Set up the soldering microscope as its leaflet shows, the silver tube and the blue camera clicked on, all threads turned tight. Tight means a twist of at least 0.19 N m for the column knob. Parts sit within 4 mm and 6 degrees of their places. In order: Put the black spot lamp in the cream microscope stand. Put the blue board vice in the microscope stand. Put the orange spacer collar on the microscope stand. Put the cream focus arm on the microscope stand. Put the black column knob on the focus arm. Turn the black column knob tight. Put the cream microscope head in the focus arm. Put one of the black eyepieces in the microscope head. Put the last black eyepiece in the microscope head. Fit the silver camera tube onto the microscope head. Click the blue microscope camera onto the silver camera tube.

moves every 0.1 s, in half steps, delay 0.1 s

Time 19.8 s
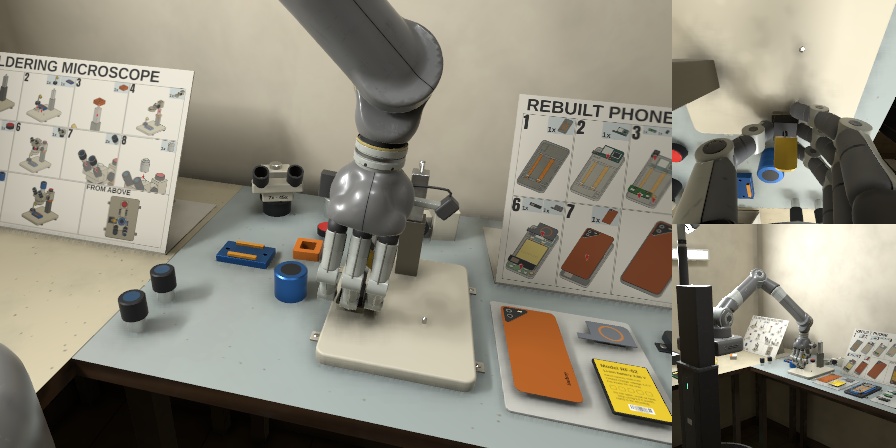C528 R511590376492600501478500402027t500475675i530516675m500526678r470518676e444458351

R498504499
R498506499500498500500
R498506499498498499500
R498508499499498497500
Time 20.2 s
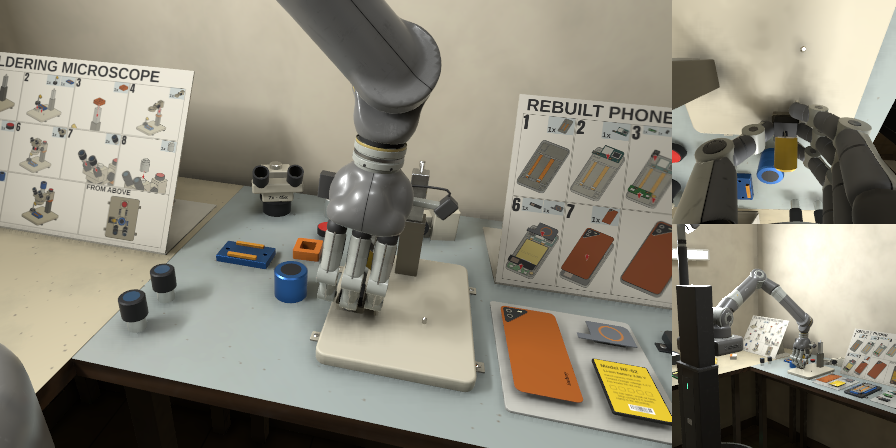C528 R511590376493600501479499402027t500475675i530515675m500526678r470518676e444458351

R500506500499498497500
R500504500498498496500
hold
R500504500499500497500
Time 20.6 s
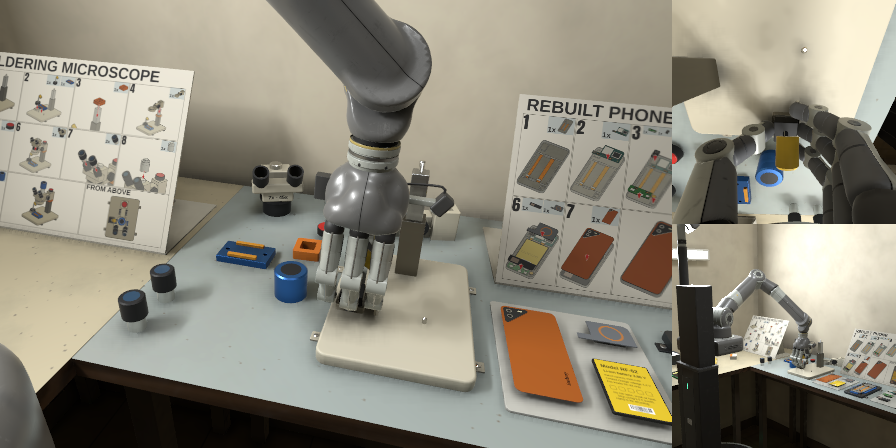C528 R511590376496600500480499402027t500476675i530515675m500526678r470518676e441459351

hold
hold
R500500500
R502502501
R501500498
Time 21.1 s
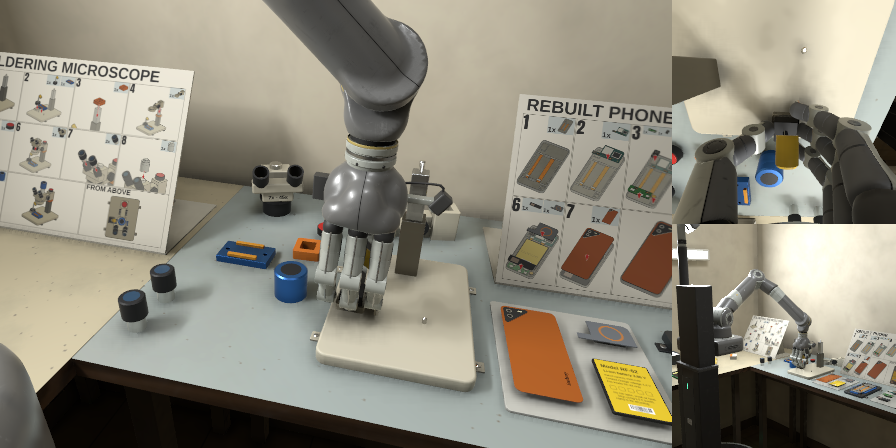C528 R510590376497600499480499402027t500476675i530516676m500526678r470518676e440459351

hold
hold
R499498497
R498498499
R497500501
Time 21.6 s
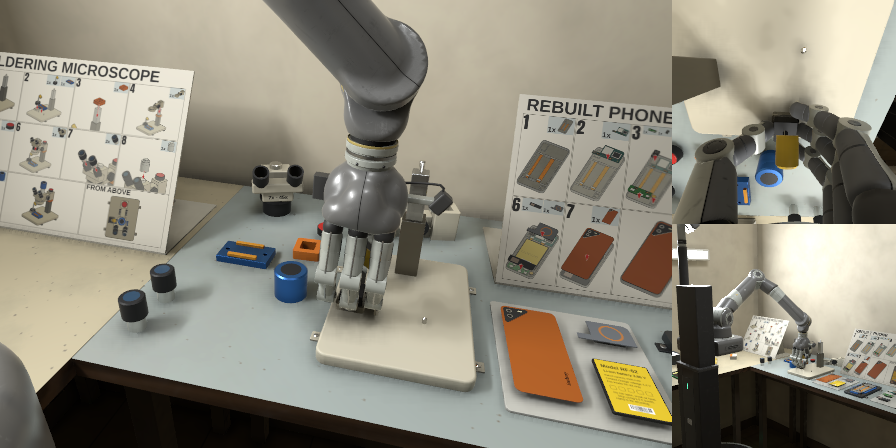C528 R510590376497600499480499402027t500475675i530516676m500526678r470518676e440458351

R498504499
R498506499
hold
hold
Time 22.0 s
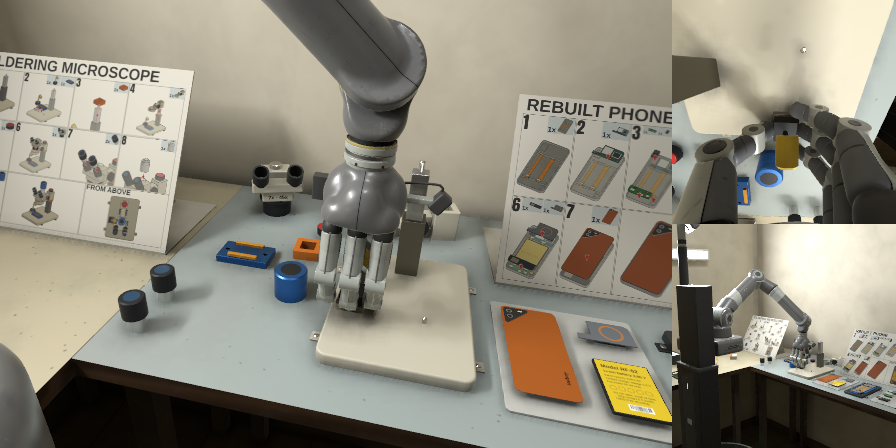C528 R510590376497600499480499402027t500475675i530516675m500526678r470518676e440458351

R497502501
R498502503
hold
R499500502
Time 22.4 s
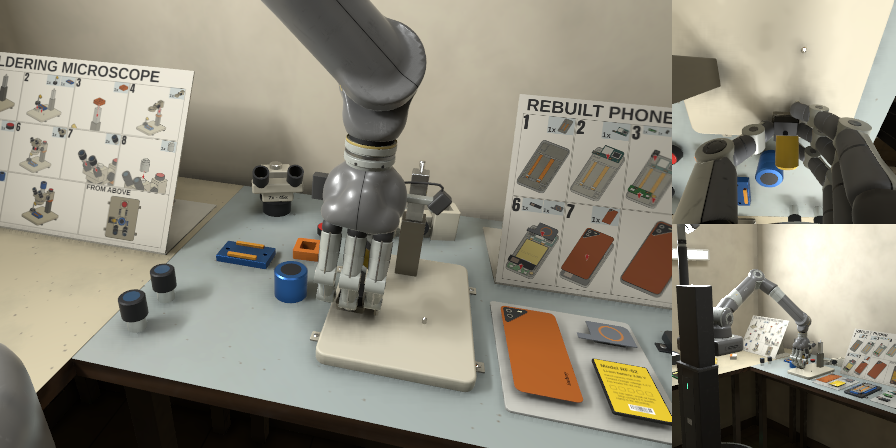C528 R510590376497600499480499402027t500476675i530516676m500526678r470518676e440459351

R501500503
R499500504
R502498504
R504498501
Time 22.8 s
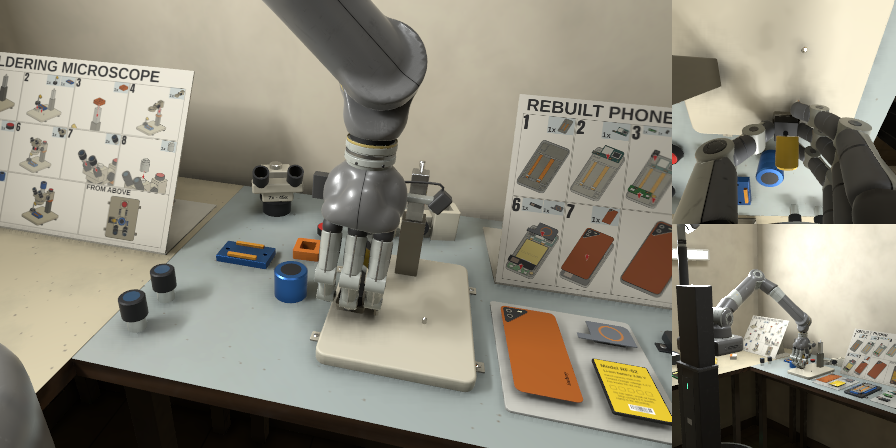C528 R510590376497600499480499402027t500476675i530517676m500526678r470518676e440459351

R504502501i500501500m500487496r500499500
R503504499
R503506499
hold
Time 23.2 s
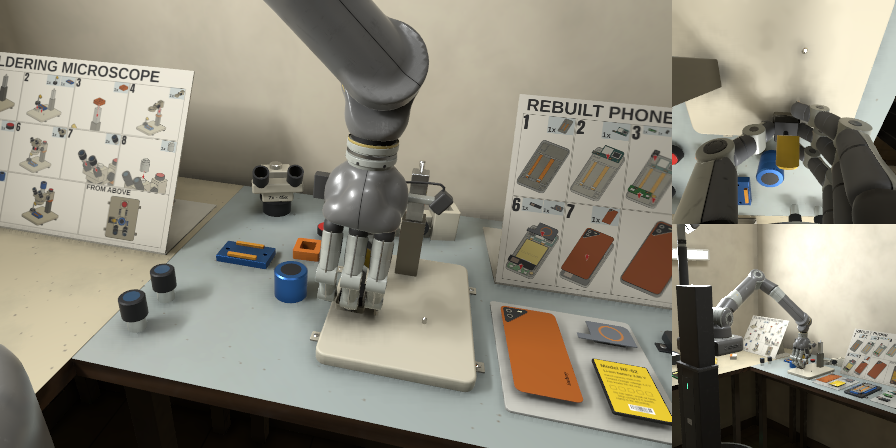C528 R511590376497600499480499402027t500476675i530517676m500527678r470518676e440459351

R504504501i500502501m500489497
R506500499
R505500496
R502502497m500487496
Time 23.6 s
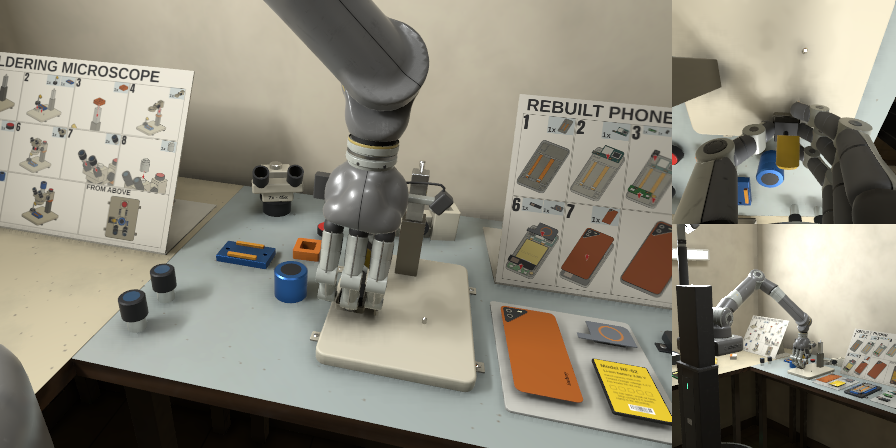C528 R511590376497600499480498402027t500476675i530516676m500527678r470518676e441459351

R501504498
hold
R501506498
hold
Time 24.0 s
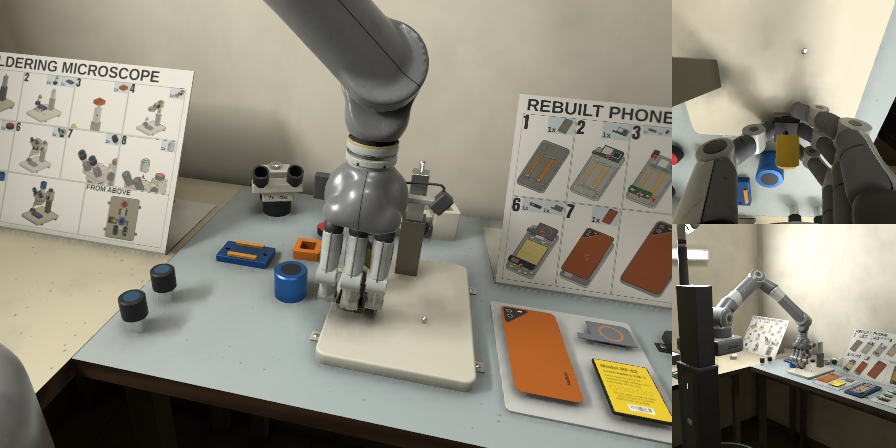C528 R511590376497600499480499402027t500476675i530516676m500526678r470518676e440459351

R502504497t500507498m500489497
R502502494
Rm500487497
R502500494
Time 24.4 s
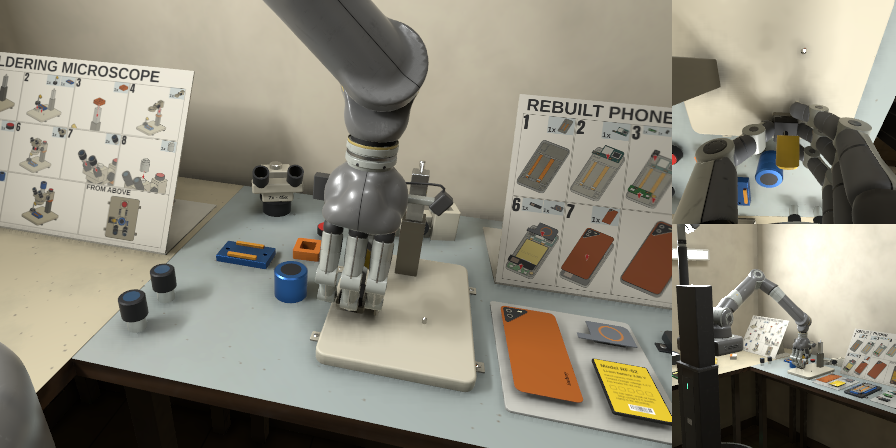C528 R511590376497600500480499402027t500476675i530516675m500526678r470518676e440459351

R499500494
R499502497
hold
R500504500
R500506500
R499506497
